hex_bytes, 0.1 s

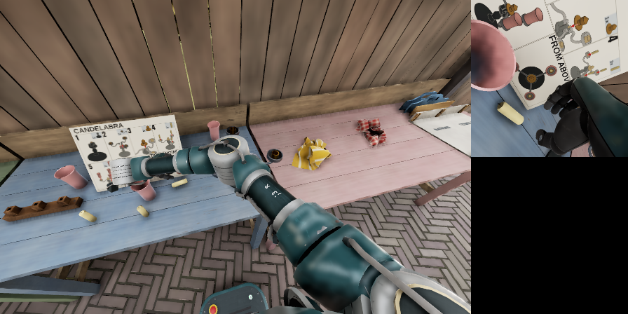R -280 543 408, 47 87 18, -37 1 93, 34, tips 15 23 124, 21 71 125, 4 72 125, -13 72 122, -28 74 109. Base. Camera 662, 0 74 68, 100 0 0

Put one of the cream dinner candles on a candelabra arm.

8707FD8C5800800800A55800800800800800800800800800800800800800800800800800800
